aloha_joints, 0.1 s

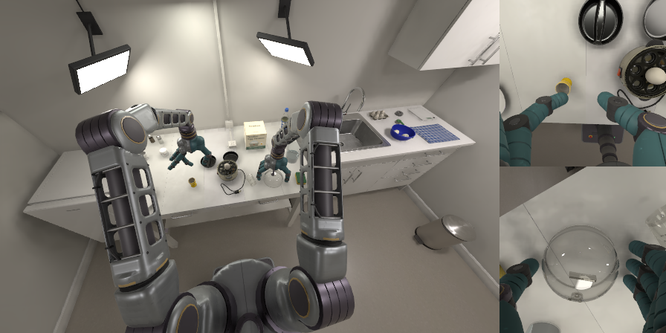R joints 0 52 -17 92 -12 34 -65, 719 -307 33, 0 0 -100, 42 91 0, 169, tips 0 -100 232, 37 96 235, 0 97 235, -37 96 235. L joints -6 49 -6 78 -23 56 105, 807 202 199, 1 5 -100, -1 -100 -5, 55, tips 0 43 232, 37 -162 209, 0 -40 234, -37 -162 209. Torso joints 245. Camera 54 -14 1041, 61 -11 -78, -17 -98 0
[-0.104, 0.849, -0.101, 1.364, -0.397, 0.969, 1.828, 0.27, 0.000, 0.043, 0.232, 0.037, -0.162, 0.209, 0.000, -0.040, 0.234, -0.037, -0.162, 0.209, -0.002, 0.910, -0.290, 1.609, -0.215, 0.591, -1.129, 0.84, 0.000, -0.100, 0.232, 0.037, 0.096, 0.235, 0.000, 0.097, 0.235, -0.037, 0.096, 0.235, 0.245]

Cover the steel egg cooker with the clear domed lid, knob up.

[-0.044, 0.818, -0.115, 1.370, -0.392, 0.973, 1.755, 0.27, 0.000, 0.044, 0.232, 0.037, -0.165, 0.206, 0.000, -0.041, 0.234, -0.037, -0.165, 0.206, 0.000, 0.909, -0.289, 1.614, -0.216, 0.581, -1.129, 0.84, 0.000, -0.100, 0.232, 0.037, 0.097, 0.234, 0.000, 0.097, 0.234, -0.037, 0.097, 0.234, 0.245]
